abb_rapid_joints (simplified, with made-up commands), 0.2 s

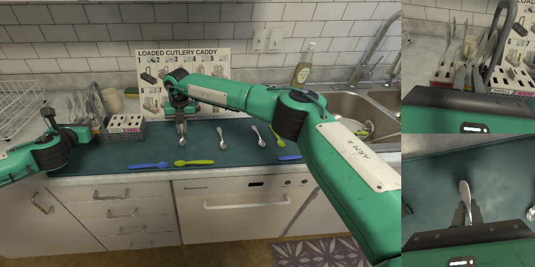R joints 89 2 -94 56 -89 86 52, 715 39 960, 1 0 -100, 2 -100 0, 13. L joints 73 69 -88 115 -3 -48 -93, 694 381 1033, 97 5 -24, 3 -100 -8, 14. Torso joints 645. Base. Head -3 41. Camera 142 -3 1443, 75 -4 -66, -6 -100 0
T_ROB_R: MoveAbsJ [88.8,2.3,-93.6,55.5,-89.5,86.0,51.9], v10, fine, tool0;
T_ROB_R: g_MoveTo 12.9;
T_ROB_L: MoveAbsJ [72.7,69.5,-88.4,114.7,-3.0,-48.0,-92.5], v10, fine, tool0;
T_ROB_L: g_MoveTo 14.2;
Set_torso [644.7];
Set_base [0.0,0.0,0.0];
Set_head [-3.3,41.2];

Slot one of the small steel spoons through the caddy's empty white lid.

T_ROB_R: MoveAbsJ [92.6,0.9,-91.7,55.3,-87.4,90.0,45.9], v300, fine, tool0;
T_ROB_R: g_MoveTo 3.3;
T_ROB_L: MoveAbsJ [72.5,72.3,-88.7,121.7,-5.9,-50.9,-95.9], v300, fine, tool0;
Set_base [-0.1,0.1,0.0];
